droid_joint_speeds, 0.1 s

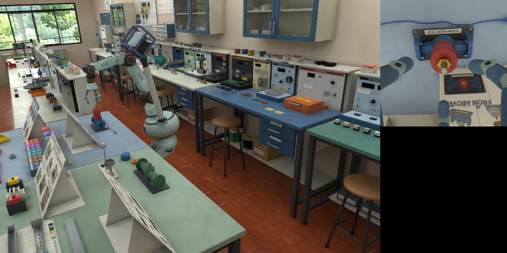R joints -32 8 82 -6 81 -45, 400 234 1086, 0 0 -100, 21 98 0, 82, tips 0 -54 146, 40 23 147, -40 23 147. Torso joints 168. Base. Camera 17 2607 1723, -14 -92 -37, -98 17 -5

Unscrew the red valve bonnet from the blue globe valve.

[0.00, 0.00, 0.00, 0.00, 0.00, 0.00, 0.50, 0.000, 0.029, 0.000, -0.017, -0.002, 0.000, 0.017, -0.002, 0.000, 0.000, 0.000, 0.000, 0.00]
